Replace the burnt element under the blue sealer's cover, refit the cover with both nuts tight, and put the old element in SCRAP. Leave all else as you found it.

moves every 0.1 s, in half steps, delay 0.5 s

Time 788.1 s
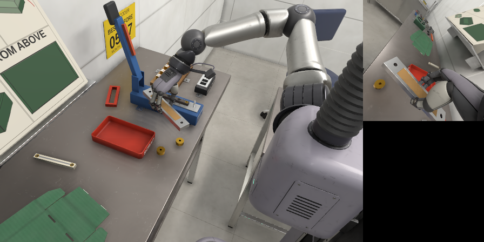C544 R500635402501600500420501440028t513517605i520558606m505558605r492535547e587573433

R491502431496534497500
R489502432497536499500
R482500426496542502500
R478498419497548504500t501522494m500491497r499501499
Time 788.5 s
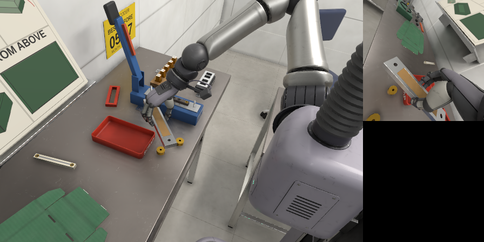C544 R496634388501600500407501463028t513517605i520558606m505558605r492535547e576552422

R478500417497552504500
R480502423498554501500
R485508434498554501500
R487514442497552499500
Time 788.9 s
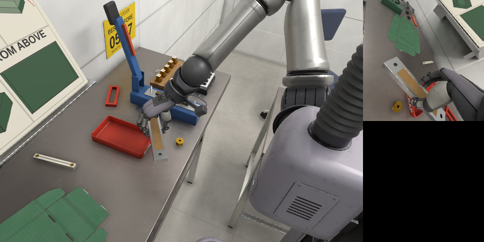C544 R495635377502600499402502481028t513517605i520558606m505558605r492535547e566543412

R486532435498544501500
R485556427498534501500
R485586427500520500500
R488604439
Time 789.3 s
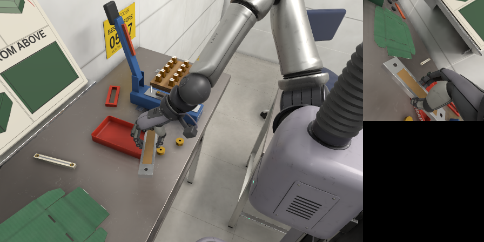C544 R492635364501600497401501511028t512517605i520558606m505559605r491536546e552544406

R493602459
R498586479
R499554489
R503528496
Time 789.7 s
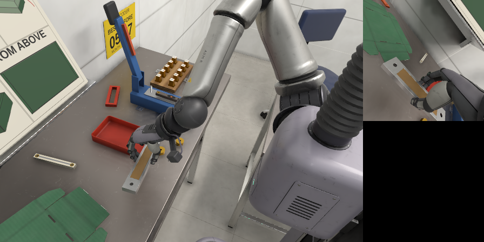C544 R490639356500600496405501532028t512517605i520558606m505559605r491536546e542544397

hold
R502502499
hold
hold
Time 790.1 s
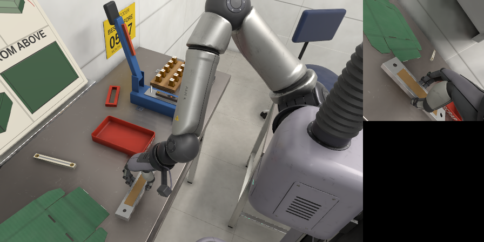C544 R488656348501600496407502536028t512517605i520558606m505559605r491536546e526555387

hold
hold
hold
R500498500
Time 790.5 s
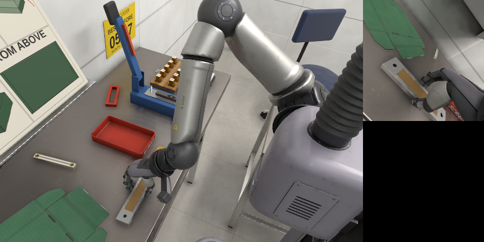C544 R488658348500600496407502536028t512517605i520558606m505559605r491536546e525556387

Rt503522494
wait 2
Rt502516496i499492498m500493498
Rt500505499i500498499m500498499
Rt500499500i500501500m500501500
Rt500498500i500502500m500502500
Rt500497500i500503500m500503500
hold
Ri500502500m500502500
Rt500501500i500502500r500499504
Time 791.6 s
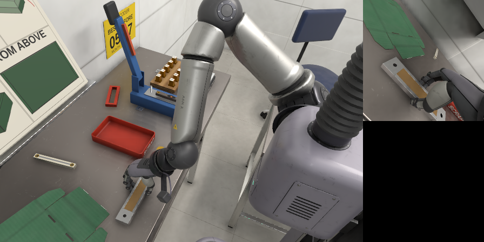C544 R488658348500600496407502536031t512516605i520559605m505559605r491536546e525556387

hold
Rt500502500r501499504
R500494500r501499504
R502474499r500499504
R502446504
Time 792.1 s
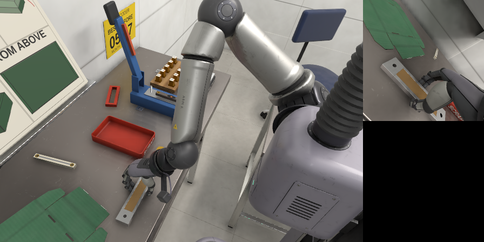C544 R488658348500600496407502536037t512513605i520562605m505563605r491536547e525556387

R504414513
R508394530r500500501
R513396549500492500500
R515410562500484500500
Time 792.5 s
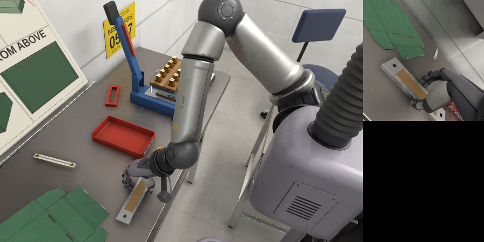C544 R488658348500600496407502536036t512515605i520563605m505563605r492535552e525556387

R516438564500470500500
R515462557500460500500r500499501
R514478556501452502500
R514486560501450502500
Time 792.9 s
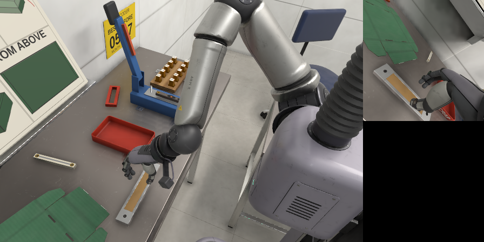C544 R488646350500600496407501536035t512515605i520563605m505563605r491534554e532549390

R516492570503448501500
R520496582503448501500
R522500587502448499500
R522500587502450499500e563478496
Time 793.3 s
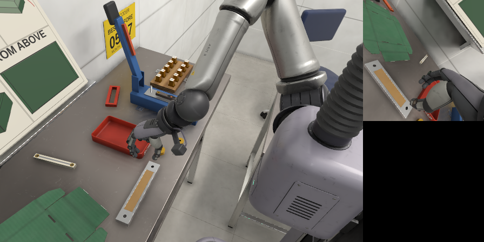C544 R491636360501600496402502521035t512515605i520563605m505563605r491534555e548543401

R516496579501456502500
R510494566502464504500e556528542
R506496557503468505500e561572579
R510500557501468502500e571608599
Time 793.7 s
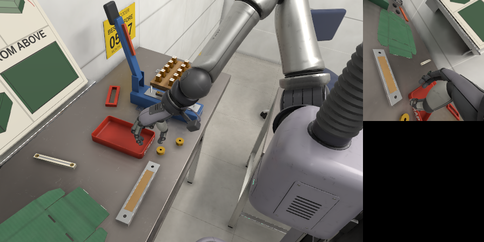C544 R494635373502600497401501490035t512515605i520563605m505563605r491533556e563544413

R515500568503460501500
R521500579502454499500
R523500589501448502500
R525500592501446502500
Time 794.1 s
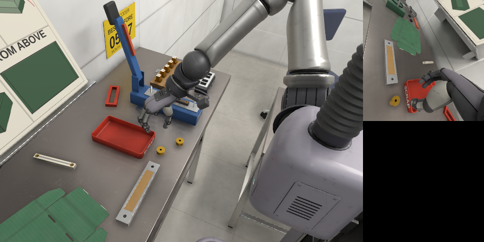C544 R496634385501600498405500469035t512515605i520563605m505563605r491533556e573546417

R523500593501446502500
R523498593501446502500
R521498594501446502500
R521498594501446502500
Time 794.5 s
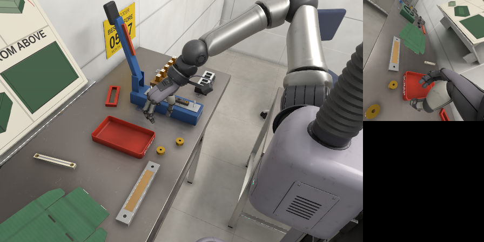C544 R498635395501600499412500453035t512515605i520564605m505563605r491533556e581561429

R521498592503446501500
R520502586503450501500
R516508574503454501500
R513518558501464502500
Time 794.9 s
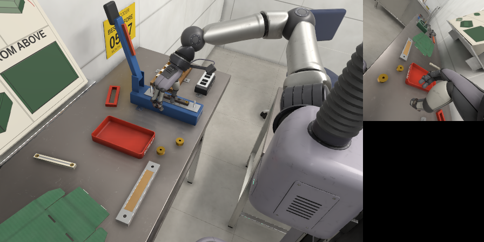C544 R502635410501600499429500430035t512515605i520564605m505563605r491533556e588576434

R508530539
R504534522
R503526510
hold
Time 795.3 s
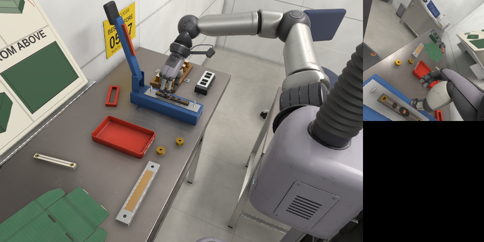C544 R505635426500600500453500412035t512515605i520564605m505563605r491533556e585579435

hold
hold
hold
R499512498t500505500i500494500m500495500
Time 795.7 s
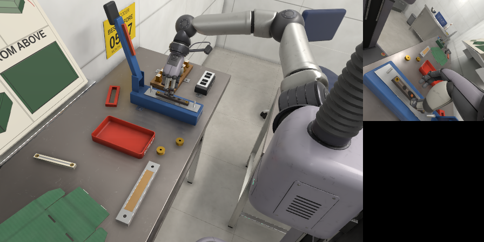C544 R506639431500600499462499407035t512515605i520564605m505563605r491533556e582579436

R499524498
R499534498t500505500i500494500m500495500
R499534498t500505500i500494500m500495500
R501524497t500504500i500494500m500495500
Rt500505500i500494500m500495500
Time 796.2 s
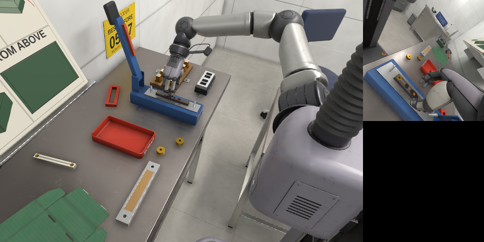C544 R506640431500600500462500407035t512515605i520563605m505563605r491533556e582579436

Rt500505500i499494500m500495500
Rt500505500i499494500m500495500
Rt500505500i500494500m500495500
Rt500501500i500499500m500494500
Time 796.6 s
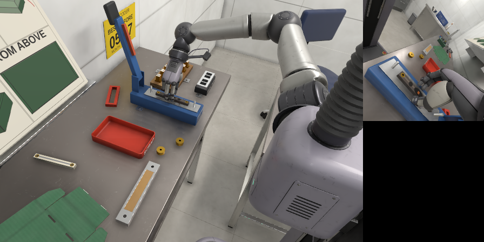C544 R506645431500600500462500407022t512521605i520555606m505556605r491533556e581580436

R500500500t501507498i499495498m500497498r500500499
R500498500t502514495i498492496m500495496r500500498
R500482500t502519493i498490496m499493495r500500497
R498462496
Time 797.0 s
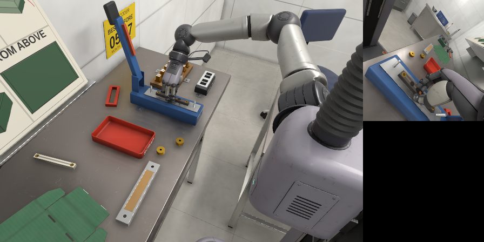C544 R506646431500600500462500407012t512526605i520550606m505550606r491533556e580581436

R489440478i498489496r500500498
R477428458t502516494r500500498
R459442424r500500498
R445472402
R443520397t502517494i498490496r500500498
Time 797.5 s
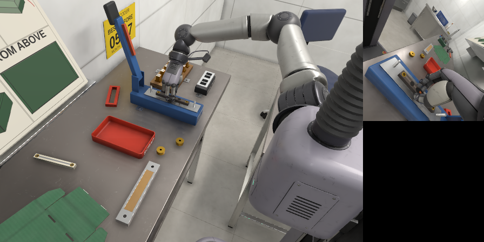C544 R506646431500600500462500407009t513528604i520549606m506549605r491533554e580581436

R451562408
R467596438r500501498e445520500
R483612466e453536505
R493606486
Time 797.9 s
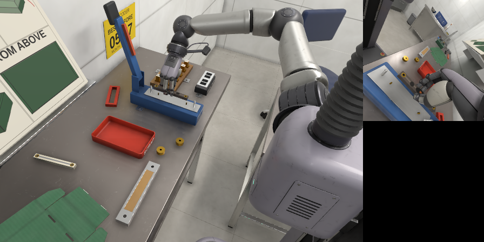C544 R503636424500600500462500407009t512527604i520548606m505549605r491533551e578575435

R499586494r500501499
R501554497
hold
hold
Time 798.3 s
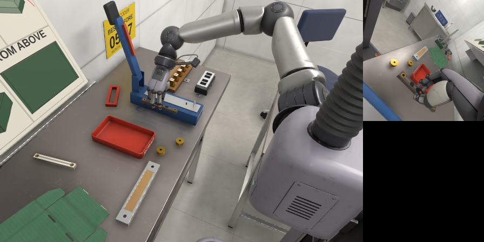C544 R496643412500600500462500407009t512527604i520548606m505549605r491534549e571574434

R501502497r500501499
hold
hold
Rt502513496i498493498m500494498
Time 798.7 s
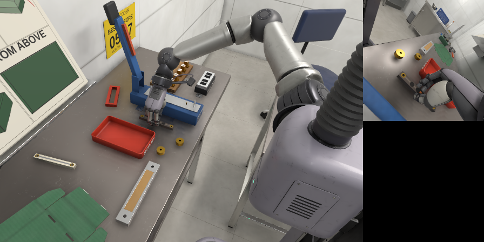C544 R495657410500600500462500407009t512527604i520548606m505549605r491535548e566580434

Rt501504499i499497499m500498499
Rt500499500i500501500m500501500
Rt500498500i500502500m500502500
Rt500497500i500503500m500503500
